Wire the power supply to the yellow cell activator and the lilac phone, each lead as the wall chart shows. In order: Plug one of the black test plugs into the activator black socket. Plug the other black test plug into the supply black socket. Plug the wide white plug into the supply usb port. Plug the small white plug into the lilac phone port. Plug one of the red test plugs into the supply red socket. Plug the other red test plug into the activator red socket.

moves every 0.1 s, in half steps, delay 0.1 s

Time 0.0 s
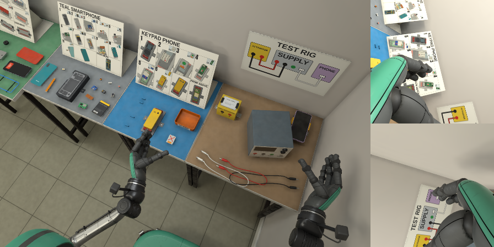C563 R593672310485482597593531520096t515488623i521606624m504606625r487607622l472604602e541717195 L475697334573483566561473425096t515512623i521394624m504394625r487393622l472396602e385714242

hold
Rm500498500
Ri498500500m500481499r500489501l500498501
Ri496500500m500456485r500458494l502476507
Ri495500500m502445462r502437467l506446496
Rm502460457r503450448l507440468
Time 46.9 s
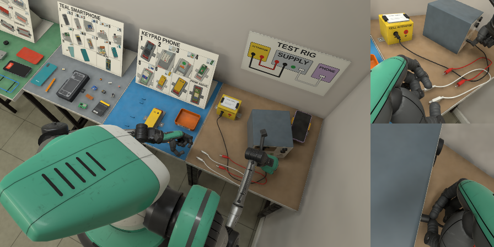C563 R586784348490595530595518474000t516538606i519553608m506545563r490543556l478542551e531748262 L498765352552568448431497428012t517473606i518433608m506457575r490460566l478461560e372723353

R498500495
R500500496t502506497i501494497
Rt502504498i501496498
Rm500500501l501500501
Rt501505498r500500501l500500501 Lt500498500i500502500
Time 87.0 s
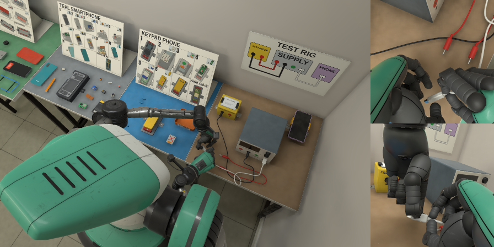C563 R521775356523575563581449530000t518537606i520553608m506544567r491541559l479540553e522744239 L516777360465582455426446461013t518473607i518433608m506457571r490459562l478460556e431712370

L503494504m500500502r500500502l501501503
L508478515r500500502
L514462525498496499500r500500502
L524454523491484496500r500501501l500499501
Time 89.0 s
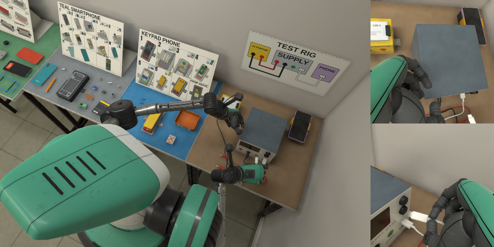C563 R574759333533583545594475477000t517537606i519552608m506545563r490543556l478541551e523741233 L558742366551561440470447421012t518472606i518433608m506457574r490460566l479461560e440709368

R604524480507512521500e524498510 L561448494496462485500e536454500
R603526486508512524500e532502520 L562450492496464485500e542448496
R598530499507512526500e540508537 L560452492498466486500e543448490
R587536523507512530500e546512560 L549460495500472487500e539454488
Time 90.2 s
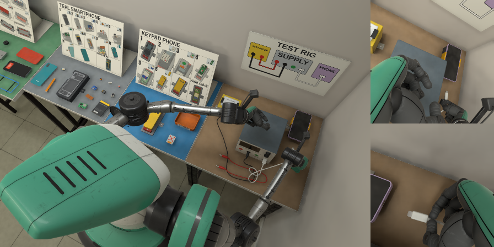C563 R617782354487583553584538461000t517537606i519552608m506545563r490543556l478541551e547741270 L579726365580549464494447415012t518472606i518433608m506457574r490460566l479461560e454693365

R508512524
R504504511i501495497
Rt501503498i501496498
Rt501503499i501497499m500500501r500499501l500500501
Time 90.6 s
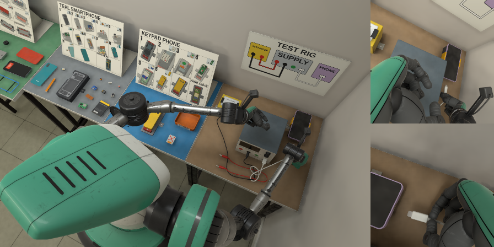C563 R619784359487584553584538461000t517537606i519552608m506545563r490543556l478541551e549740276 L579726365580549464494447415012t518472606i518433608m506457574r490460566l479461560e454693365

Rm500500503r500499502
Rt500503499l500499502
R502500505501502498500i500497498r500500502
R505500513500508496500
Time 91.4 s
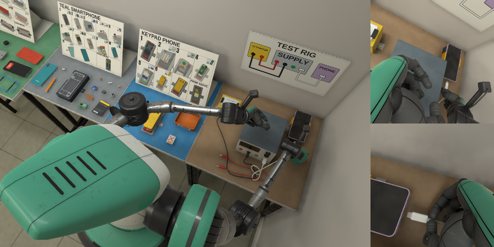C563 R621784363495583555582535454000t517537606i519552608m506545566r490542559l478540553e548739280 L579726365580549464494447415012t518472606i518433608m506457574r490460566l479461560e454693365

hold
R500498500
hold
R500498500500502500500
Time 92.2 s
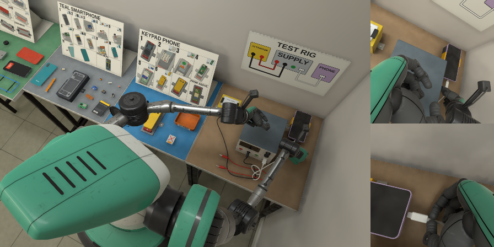C563 R621784364498582557580535452000t517537606i519552608m507544566r490542559l478540553e548740281 L579726365580549464494447415012t518472606i518433608m506457574r490460566l479461560e454693365

R505498513
R505498513t501504498i501496498l501500500
Rt501505498i501495498m500501499r500500499
Rm500501498r500500498l500501499
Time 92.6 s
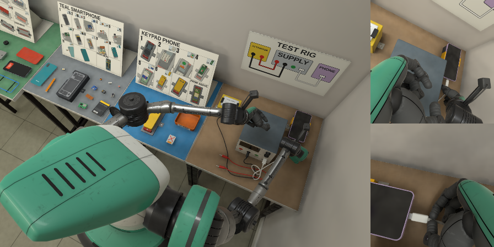C563 R622784364498583556580535452000t517537606i519553608m507544566r490542559l478540553e548739283 L579726364580549464494447415012t518472606i518433608m506457574r490460566l479461560e454693365

Rt501506497i501494497m500501498l500501498
Rt501507497i501493496m500500498r500501498
Rt502507497m500500498
R501496512
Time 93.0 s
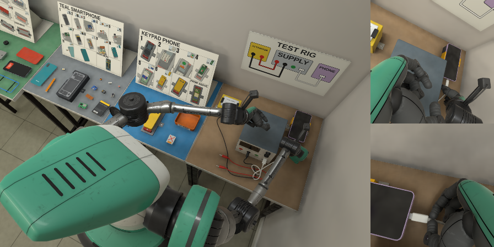C563 R622784365498583556580535452000t516537606i519553608m507545564r490543557l478541552e548739283 L579726364580549464494447415012t518472606i518433608m506457574r490460566l479461560e454693365

R503498521503504499500
R504498533504508497500
R506494538
R507494537 L502502505
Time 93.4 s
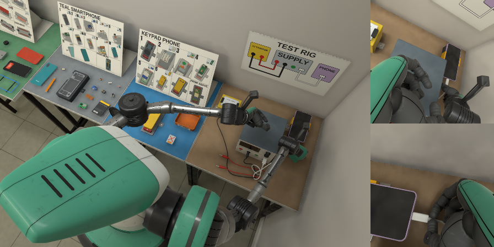C563 R622784366501582557578535449000t516538606i519554608m507545563r490543557l478541551e548738285 L578726364580549464494448415012t518472606i518433608m506457574r490460566l479461560e454693365

hold
hold
R507494521
R505496512503500499500
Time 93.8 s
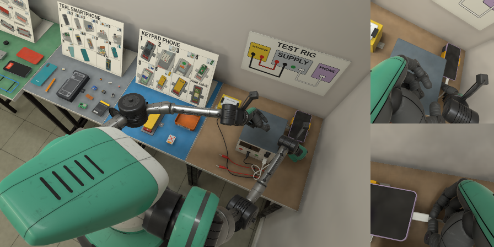C563 R622784366501582557578535448000t516539606i519554607m507545563r490543557l478541551e548738286 L578725363580549464494448415012t518472606i518433608m506457574r490460566l479461560e454693365

R503498504
R502498496
R501500498e504498491
R500500500
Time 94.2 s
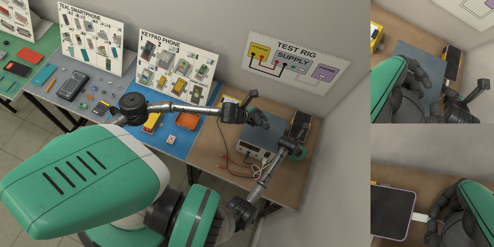C563 R622784366501582558578535449000t517538606i519553608m507545563r490543557l478541551e547739284 L579726365580549464494447415012t518472606i518433608m506457574r490460566l479461560e454693365

hold
Rt501505497i501494497r499500499
Rt501503498i501496498
Rm500500502r500499501l500500501
R499500497m500500503r500499502
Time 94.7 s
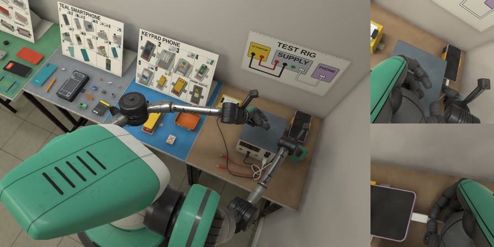C563 R622784366501582558578535449000t517537607i519553608m507545563r490543556l478541551e548739283 L579726365580549464494447415012t518472606i518433608m506457574r490460566l479461560e454693365

R500500496l501499502
Rr500500502
Rr500500501
Rt501505498i501496498
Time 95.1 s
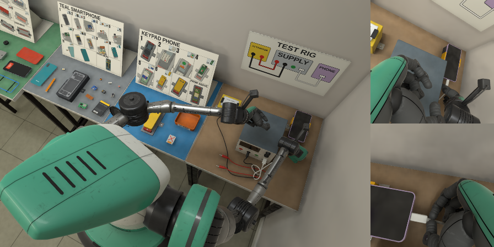C563 R622784365501582558578535449000t517537607i519552608m507545566r490542559l479540553e548739283 L579726365580549464494447415012t518472606i518433608m506457574r490460566l479461560e454693365

Rt501506497i501495497m500500499r500501498l500501499
Rt500504498i500497498r500500499 L488510505506502501500
Rt500499499i499503499m500499503r500500502l500500502 L470530516516506503500
Rt500493500i499512500m500500506r500498506l500499504 L451552527520512505500
Rt500491501i498514500m500500504r500499504l501498506 L440570531520518505500e445522531
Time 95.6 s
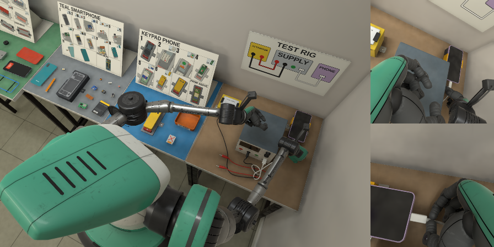C563 R622784365501582558578535449000t518536607i519552607m507544566r490542559l478541553e548739283 L576729366578552465493452413012t518472606i518433608m506457574r490460566l479461560e451694367

R497492492t499491501m500500502 L440584531519522503500e442524527
R493478479t500496500m500499504r500500502 L443588530517524502500e445528522
R484466456501496494500t500499499l500500501 L447592527516520503500e452532512
R470462434502490487500r500500502 L451596523516516503500e462534504
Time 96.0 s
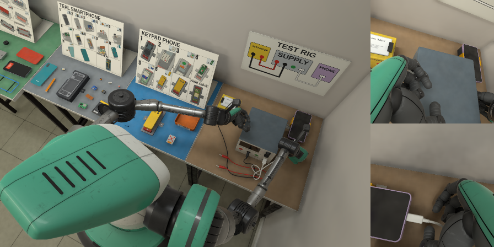C563 R622782363501582558578535449013t517527607i517566608m507544571r490541563l479539559e547740280 L563746373571558462480464409012t518472606i518433608m506457574r490460566l479461560e440699372

R459462420504484482500r500500502 L460598518518510504500e476538495
R451464414506478478500 L465604516520502505500e487546485
R446464415507476477500 L480598508520496505500e502550474
R441462420507476477500 L497586501516496503500e519546467
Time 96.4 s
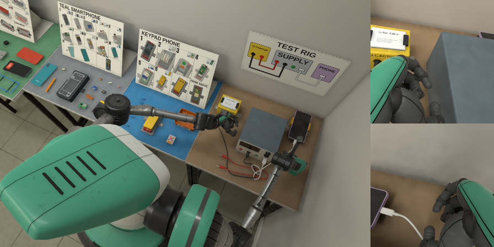C563 R614774347505580560587526458013t517527606i517566608m507543574r490541566l479539559e541744259 L554768378566566464474476407012t518472606i518433608m506457574r490460566l479461560e434708371

R436468431504474478500 L515564492510496503500
R431472446500472478500 L529534487
R424476465498470477500 L533510483502496501500e531520468
R418480485494470477500 L528500478500496500500e522524469
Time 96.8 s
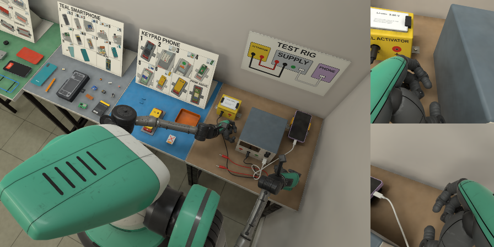C563 R601767332507577563596511475013t517527606i517566608m507543574r490541566l479539559e529741235 L556782377566570471476482404012t518472606i518433608m506457574r490460566l479461560e439715364

R413484495492472476500 L523498476500492500500e517530466
R412486502492474476500 L525498472501486498500e520528463
R414490502494474477500 L528500465500480500500t503503503
R419490502494474477500e467474464 L535502457500480500500t505504503
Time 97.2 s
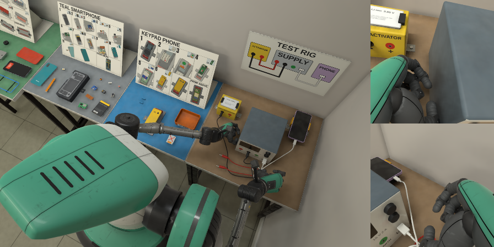C563 R582763330509579560600492496013t517527606i517566608m507543574r490541566l479539559e520735223 L559782375567570475482483403009t513469604i518433608m506457574r490460566l479461560e442720359

R428492501494476479500 L542504451500480500500t507507504
R531508495503506508500 L506502501501504503500i500501500 B500500500
Lt510509505
Lt508507502
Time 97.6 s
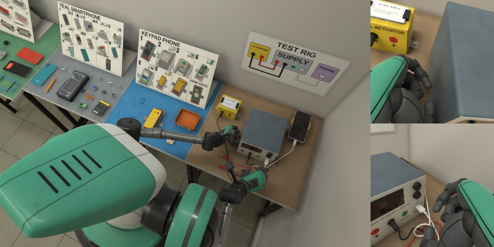C563 R572762330511580559598482506013t517527606i517566608m507543574r490541566l479539559e515733219 L560782372568570478488482403009t514470606i518433608m506457574r490460566l479461560e442722357

Lt502501501
hold
R500498500 L505498494
Lt502501501
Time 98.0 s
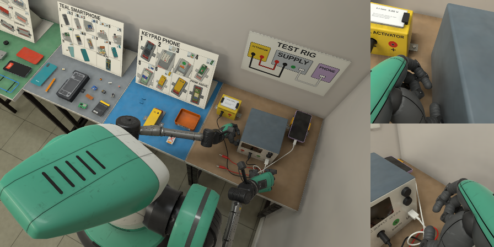C563 R576763330510580559599486503013t517527606i517566608m507543574r490541566l479539559e516733220 L560782374568570478487482402012t517473606i518434608m506457574r490460566l479461560e442722357

L507498495
L508498493
L512498490t502501501
L515498487
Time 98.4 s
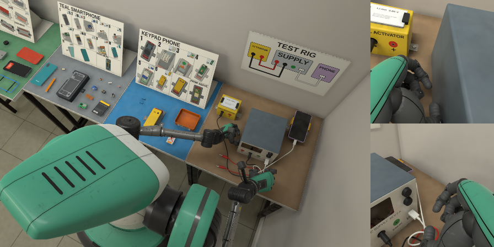C563 R576762331510580559599486503013t517527606i517566608m507543574r490541566l479539559e516734221 L560782374567571479487483402012t517472606i518434608m506457574r490460566l479461560e442722357

L517498484499498497500
L519498480499494497500
L520498477500492500500
L524498474500490500500t505504503
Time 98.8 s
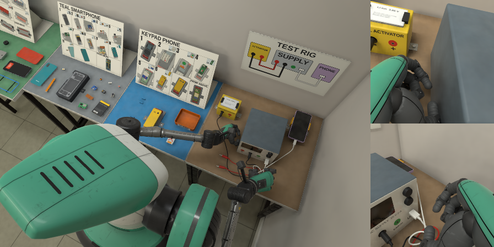C563 R575762331510580559599486503013t517527606i517566608m507543574r490541566l479539559e516734221 L560782373569570480489482402009t515470605i518434608m506457574r490460566l479461560e443722356

L526500470500490500500t506506503e528498480
L529500468500490500500t508507503
L532500467502488501500
L533500465502488501500t510509503
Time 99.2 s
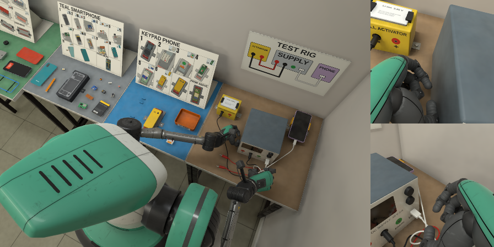C563 R575762331510580559599485503013t517527606i517566608m507543574r490541566l479539559e516734221 L560781372570570483495482402008t514468605i518434608m506457574r490460566l479461560e444722355

L532500467500488500500
L530500470500488500500t511509503
L528500476t512509503
Lt512508502
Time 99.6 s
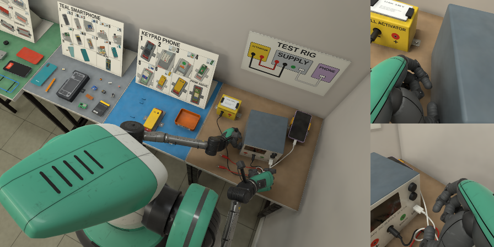C563 R575762331510580559599485503013t517527606i517566608m507543574r490541566l479539559e516734221 L562782370571570487500482402011t514471606i518434608m506457574r490460566l479461560e447723352

Lt512507502
hold
hold
Lt511505501
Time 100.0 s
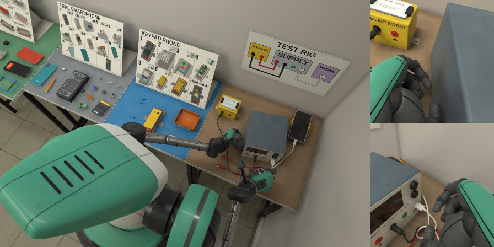C563 R576762331510580559599486502013t517527606i517566608m507543574r490541566l479539559e516734221 L563782369571570488501482402013t516474606i518434608m506457574r490460566l479461560e448724351

L520494487t511504501
hold
Lt511503502
hold
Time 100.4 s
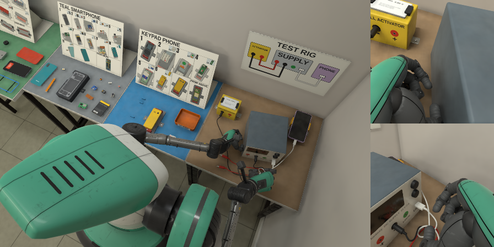C563 R576762331510580559599486503013t517527606i517566608m507543574r490541566l479539559e516734221 L563782368571570489502483402014t517475606i518434608m506457574r490460566l479461560e448724351

Lt510502501
Lt510501500
L504492495
L485490499t510501500
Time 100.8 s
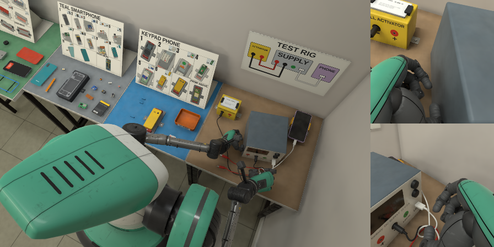C563 R576762331510580559599486503013t517527606i517566608m507543574r490541566l479539559e516734221 L563782368571570489502483402013t518474605i518434608m506457574r490460566l479461560e448724350

L465488498502504505500t508501500
L448490492505514513500t504500500e454496540
L444494488509520518500t494498501e455488542
L448494483511524519500t492498501
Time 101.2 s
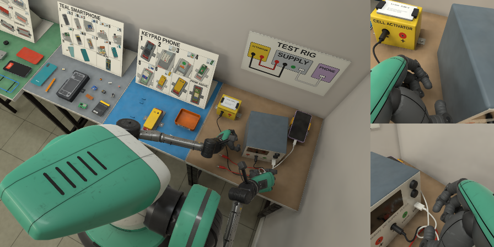C563 R576763330510580559599486502013t517527606i517566608m507543574r490541566l479539559e517734221 L555781366566574486496485401014t527474606i518434608m506457574r490460566l479461560e441724356

L452496479513526520500t492498500
L452496479513526520500t496499500
L452496479514526518500
L454494480514524518500
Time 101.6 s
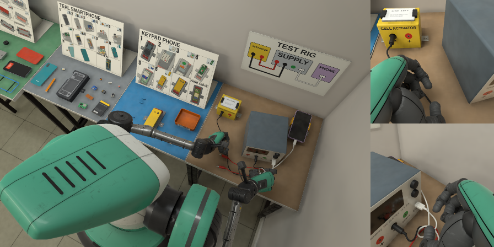C563 R576763330510580559599486503013t517527606i517566608m507543574r490541566l479539559e516734221 L544780362552584483480493402012t518472606i518434608m506457574r490460566l479461560e433722363

L457502479514524516500e480480522
L467512477514522516500e490484515
L485520481510514512500e501496503
L503526488e511506492
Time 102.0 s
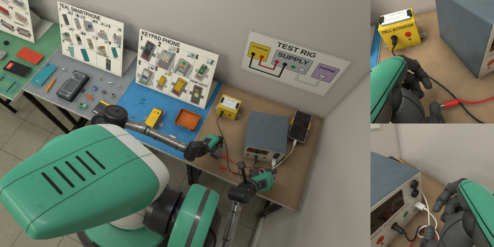C563 R576763331510580559599486503013t517527606i517566608m507543574r490541566l479539559e516733221 L535782358539591485464500407012t518472606i518434608m506457574r490460566l479461560e428718367

L510520494500502500500
hold
hold
hold
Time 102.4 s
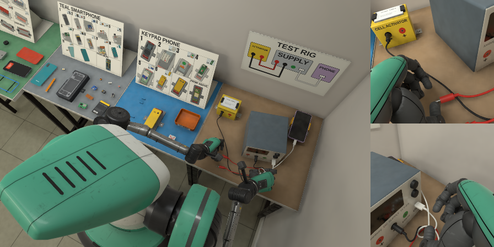C563 R576763331510580559599486503013t517527606i517566608m507543574r490541566l479539559e516734221 L537785357538591485463500407012t518472606i518434608m506457574r490460566l479461560e430719366

hold
L513522497508506497500
L525542494515510496500
L521542493511508496500
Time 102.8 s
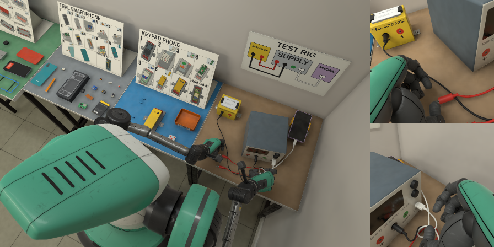C563 R576763331510580559599486503013t517527606i517566608m507543574r490541566l479539559e516734221 L538788357539591488460504408012t518472606i518434608m506457574r490460566l479461560e431720365

L511530496505502498500
L504524497
L502520496501500498500
L501512498
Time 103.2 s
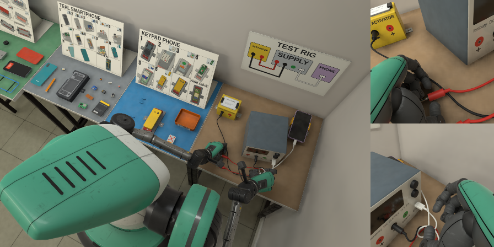C563 R576763331510580559599486503013t517527606i517566608m507543574r490541566l479539559e516734221 L541795356540591490459508409012t518472606i518434608m506457574r490460566l479461560e434723361

L500506500
hold
hold
L500504500t499496501i500505500e505494503
L500502500t500496501e505494503
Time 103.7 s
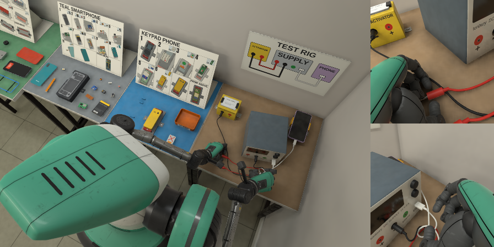C563 R576763330510580559599486503013t517527606i517566608m507543574r490541566l479539559e516734221 L541795356540591490458509409011t518472605i518434608m506457574r490460566l479461560e434724360

Li501505500e502498501
L501502503t500498501i501505500
Li501505500
Lt499498501i500505500
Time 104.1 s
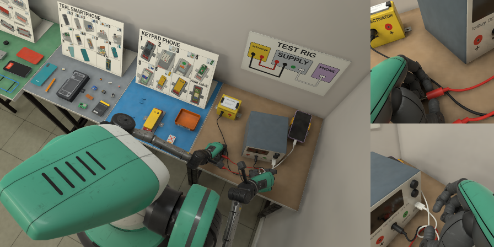C563 R576763330510580559599486502013t517527606i517566608m507543574r490541566l479539559e516734221 L541795356540591490458508409004t518468606i518440608m507457574r490460566l479461560e435723361

Lt499497500i500505500
R500500500 Lt499501500i500501500
Lt500499499i501502498m500500499r500500499l500500499
Rt500501500 L499498502t500496497i501505496m500500497r500500497l500500497
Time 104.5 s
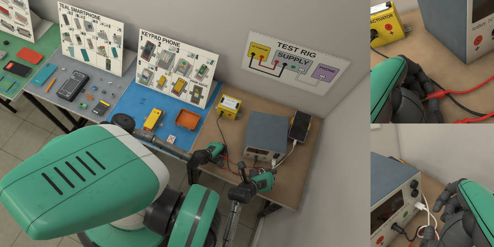C563 R576763330510580559599486503013t517527606i517566608m507543574r490541566l479539559e516734221 L541795356540591490459509409001t518467606i518444609m507457574r490460566l479461560e435723361

Rt500504499i500497499r500500499 L498476499500502500500t500491496i501508495
Rt500502500i500498500r500499500 L500450491500506500500m500500497r500500497l501500497
Rt500504499i500496499r500500499l500500499 L502432470499518502500t500496498i501505497m500500497r500500497
Rt500499500i500500501r500500501l501500500 L501426452498530504500t500497499i501504498m500500497l501499498e495460533
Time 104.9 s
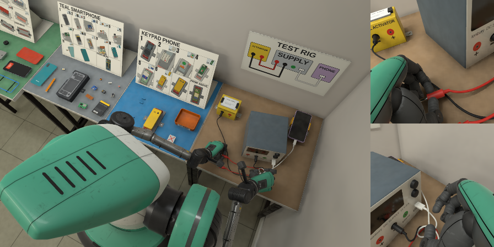C563 R576763331510580559599486503009t517530606i518565607m507543574r490541566l479539559e516734221 L541790355540591489457509410000t518465606i519444607m507457571r490460563l479461557e434721363

Rt500503499i500497499m500500499r500500499l500500499 L504438455496536505500t500496498i501505497m500500497r500500497l500499498e498454532
Rt500499501i500501501m500500501r500500501l500500501 L504460469493538505500t500495497i501506496m500500497l500500498e499454529
L505482489491540509500t500493497i501507496m500500497r500499497l500500498
L507498504490538511500t501492496i502508495m500500497l500499498
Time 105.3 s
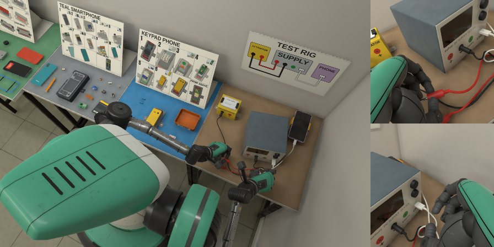C563 R576762330510580559599486503007t517531606i518563607m507543573r490540565l479539559e516733221 L541778346533592478436505423000t518465606i519444607m507457567r490460560l479460554e433713369

Rt500499500i500501500 L509506513488538510500i502509495m500500497r500499498l500499498
L509510518488538510500t501491495i502510494m500499498r500499498
L509512522493538510500t501489495i502512494l500499499
R498500504499500502500 L509510522496538505500m500499499r499499499
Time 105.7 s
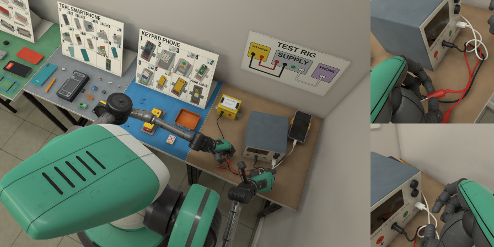C563 R576763330510580559599486502009t517530606i518565608m507543575r490540566l478539560e516733221 L542779347518591464417494444000t518465606i519444607m507456564r490459557l478459552e436703372

R487500518497502512500 L507506521499536497500
R474500534494504522500 L505502518503534490500
R463502544492502530500 L500500509506532483500
R458506544491502536500 L496498505508528475500
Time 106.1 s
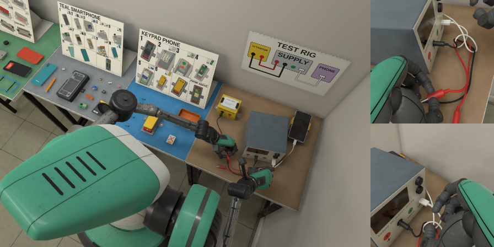C563 R573763334504582558600494501009t517530606i518565608m507543575r490540566l478539560e519737225 L544780351508591459405494468000t518465606i519445608m507455563r490458556l478458551e441699372

R456510536490502538500 L493494501506524470500
R455514529490502538500e514524549 L492492498505520467500
R454518517493502537500e507518537 L493492496506518465500
R454516504493500537500e497512525 L493490496504518464500
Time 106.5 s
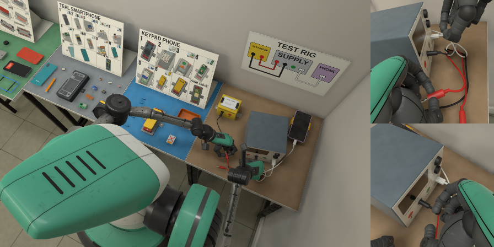C563 R563765342483583553598521499009t517530606i518565608m507543575r490540566l478539560e522743237 L543779351519590461402515486000t518465606i519445608m507455563r490458556l478458551e432708372

R451508487492500539500 L491492496502518463500
R447498476493500537500 L490492497502516465500
R446498474493498532500 L490496497501514471500
R450502480493498528500 L495494497500510478500
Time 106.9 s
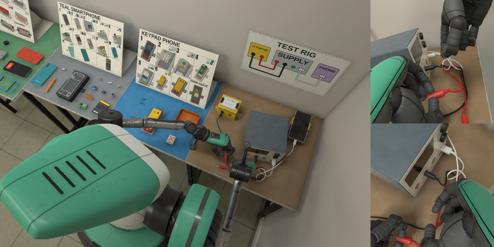C563 R551767340461578549589546497009t517530606i518565608m507543575r490540566l478539560e520745240 L542777351537584459408540499000t518465606i519445608m507455563r490458556l478458551e423724364

R464510500497498516500 L498498499500506487500t500490495i502510494r500499500
R480516514 Lt500492496i502509495
R493512514 Lt500495498i501505497r500499499
hold
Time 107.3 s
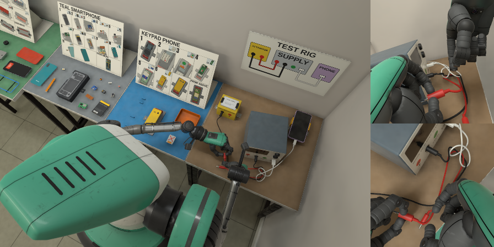C563 R543769339451574546582557497009t517530606i518565608m507543575r490540566l478539560e517746241 L542776350544579457413550504000t518465606i519445608m507455563r490457556l478458551e421730359

hold
hold
hold
hold
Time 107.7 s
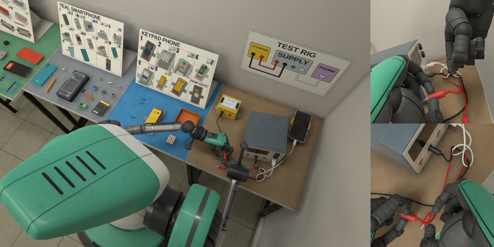C563 R543769340451574546582557497009t517530606i518565608m507543575r490540566l478539560e517746241 L542776350544579457413550504001t518466606i519445608m507455563r490457555l478458551e421730359

R499500502
hold
hold
R499500502
R494512508e518496495
